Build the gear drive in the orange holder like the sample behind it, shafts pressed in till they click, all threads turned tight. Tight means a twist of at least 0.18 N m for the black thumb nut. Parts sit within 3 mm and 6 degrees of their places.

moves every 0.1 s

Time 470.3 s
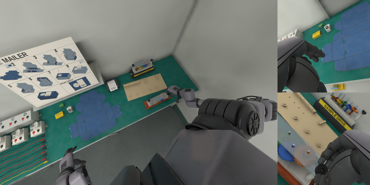C569 R572706326500600500439500580018t515531624i522564625m505564625r489540564l473538557e637605270 L402682208500600500574500433096t515512623i526395624m505394625r484394622l460398603e478644135

R499500500500501500500r500500497l500500498
R499500500500506500500r500500497l500500498
R499500500500513500500t502512497i499494498m500494498r500500497l500500498
R499500500500525500500t502510498i500495499m500495499r500501497l500501498
R499500501500537500500t503512497i500494498m500494498l500501498
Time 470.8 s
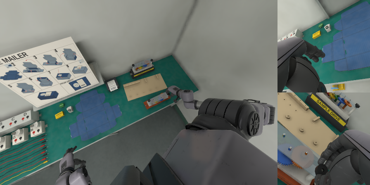C569 R572706326500600500455500589018t514530624i522563625m505563625r489540559l473538554e635609265 L402682208500600500574500433096t515512623i526395624m505394625r484394622l460398603e478644135

R500500501500549500500t503514496r500501498l500501498
R500500501500558499500t503516495i499492498m500493497r500501498l500501498
R500500500500563499500
R500500500500564499500r500501499l500501499
R501500500500564499500r500501499l500501499
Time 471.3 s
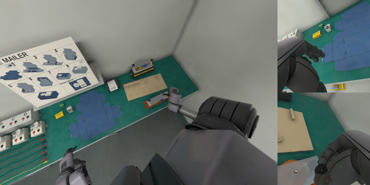C569 R572706326499600500540501591018t515531624i522564625m505563625r488542557l472539551e616633249 L402681208500600500574500433096t515512623i526395624m505394625r484394622l460398603e478644135

R501500499500563499500
R501500499500555499500
R501500499499547499500t501511497i499494498m500495498
R501500500499533499500t500504499i500498499m500498499
R501500500499520499500t500499500i500501500m500501500
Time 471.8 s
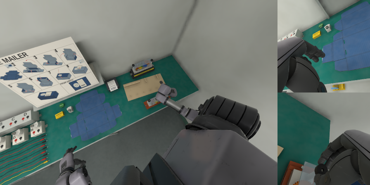C569 R572706326499600501599501516019t515530624i522564625m505564625r488542556l472540550e599644259 L402682208500600500574500433096t515512623i526395624m505394625r484394622l460398603e478644135

R501500499499504499500
R500500499499492499500t501500500i500501500m500501500
R500500499500476500500t500499500i500501500m500501500
R500500500500463500500t500497500i500503500m500503500
R500500500500450500500
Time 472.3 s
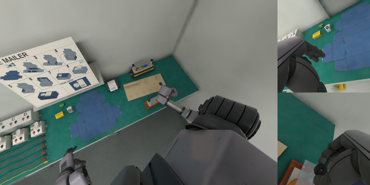C569 R572706326500600499592500538023t516528624i522567625m505565625r488542556l472540550e601643255 L402682208500600500574500433096t515512623i526395624m505394625r484394622l460398603e478644135

R499500500500441500500t500498500r500499501l500499501
R500500500501437501500m500501500r500499505l500499504
R500499500501435501500r500497506l501497505
R499499500501436501500r500498506l501498506
R498499499500436501500t500502500i500498500m500499501r500499506l500499506
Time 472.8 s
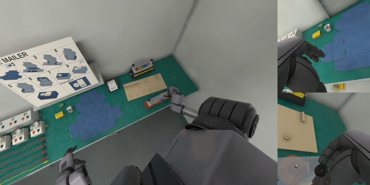C568 R569708323501600500511500599027t515526624i522569626m505568625r489540562l473537556e622627249 L399684205500600500574500433096t515512623i526395624m505394625r484394622l460398603e475646132

R499499498500443501500t500505500i499494500m500496501
R499499498500454502500
R499500499499466502500t499504500i499495500m500495500
R500500499499479501500t500503499i500498499m500498499
R500500499499490500500t500509497i500496498m500495497r500501498l500500498
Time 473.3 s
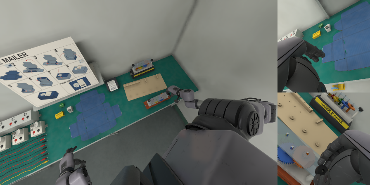C569 R572706326500600500442500582019t516529625i522563626m505564626r489540566l473538560e636606269 L402682208500600500574500433096t515512623i526395624m505394625r484394622l460398603e478644135

R499500499500496500500t501515495i499493497m500493496r500500497
R499500500t500515495m500492496l500500497
Ri499492498m500491497r500500497
Rr500500497l500500498
Rt500517494i499491497m500490496l500500498
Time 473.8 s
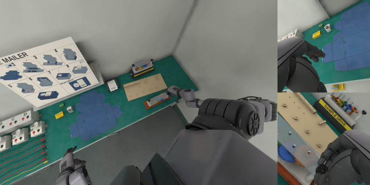C569 R572706326500600500439500580016t516531624i522562625m505563625r489540561l473538556e637606270 L402681208500600500574500433096t515512623i526395624m505394625r484394622l460398603e478644135

Rt501526490i499487496m500486494r500500497l500500498
R501500500500501500500t501527489i499486495l500500498
R501499500500506500500t502528489i499486495m500485493r500501497l500501498
R501499500500512500500l500501498
R501500500500519500500
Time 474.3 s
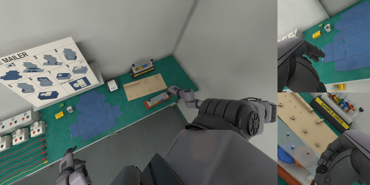C569 R572706325500600500444500583015t515532624i522561625m505563625r488541558l473538554e636607268 L402681208500600500574500433096t515512623i526395624m505394625r484394622l460398603e478644135

R501500501500524500500r500501499l500501498
R501500500500527500500
R502500500500528499500
R502500500500527499500m500484493r500501499l500501499
R502500500500528499500
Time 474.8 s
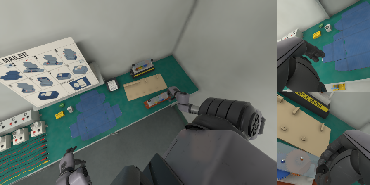C569 R572706326500600500488500599015t514532624i522561625m505564625r488542556l472539551e630618256 L402681208500600500574500433096t515512623i526395624m505394625r484394622l460398603e478644135

R502500500500528500500
R502500500500528500500
R502500500500528499500
R502500499500527499500t506528488
R502500499500520499500
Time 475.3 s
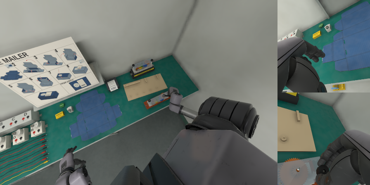C569 R572706326500600500536500593015t513532624i522560624m505564625r488543556l472540551e619630249 L402681208500600500574500433096t515512623i526395624m505394625r484394622l460398603e478644135

R502500499500514499500
R502500499499510500500
R502500500499510500500
R502500500500509500500
R501500500500510499500t508530488i499490497
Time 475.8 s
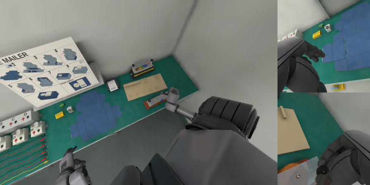C569 R572706326500600500554500584015t512531624i522559624m505564625r488543556l472540551e614634248 L402681208500600500574500433096t515512623i526395624m505394625r484394622l460398603e478644135

R502500500500510499500
R501500500500509500500
R501500500500499500500t510530487i499490496
hold
hold
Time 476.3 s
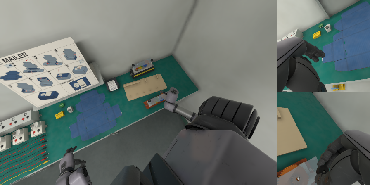C569 R572706326500600500559500581015t513531624i522559625m505564625r488543556l472540551e612635248 L402682208500600500574500433096t515512623i526395624m505394625r484394622l460398603e478644135

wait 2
Rt506524491i499492497m500486494
Rt502509497i500497499m500495498
Rt500499500i500501500m500501500
hold
Ri500501500m500501500
R500500500t501500500i500501500
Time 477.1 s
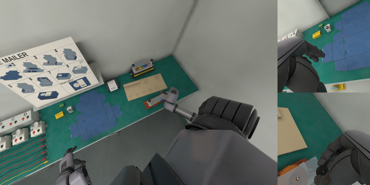C569 R572706326500600500559500581020t514529624i522561625m505566626r488543556l472540551e612635248 L402682208500600500574500433096t515512623i526395624m505394625r484394622l460398603e478644135

Rt500498500i500502500m500502500
Rt500494500i501507500m500506500r500499502l500499502
Rt500495500i501508500r500499505l501498505
Ri501508500m500502499r500499505l501498506
Rr500499506l500499505
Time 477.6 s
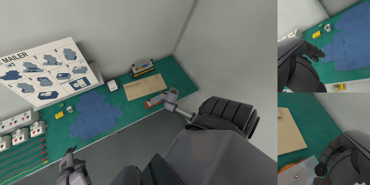C569 R572706326500600500559500581032t515524624i523571625m505571625r488541560l473538556e612635248 L402682208500600500574500433096t515512623i526395624m505394625r484394622l460398603e478644135

Rt500501500i500501500r500499505l500500504
Ri500498500m500499500r500499504
Rr500499503l500500502
hold
R500499500
R500492500
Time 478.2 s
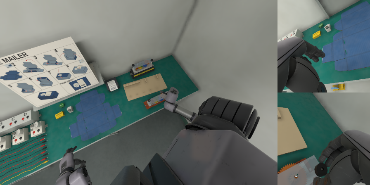C569 R572705326500600500559500581030t515525624i522569625m505570625r489540566l473538560e612635248 L402682208500600500574500433096t515512623i526395624m505394625r484394622l460398603e478644135

R500484499t500497500i500502500m500502500
R498476497500497500500t500494500i501506500m500506500
R496472494500494500500t500491500i501509500m500509500
R494476491500488500500t500489500i501511500m500510500
R493483490500484500500t500489500i501511500m500511500
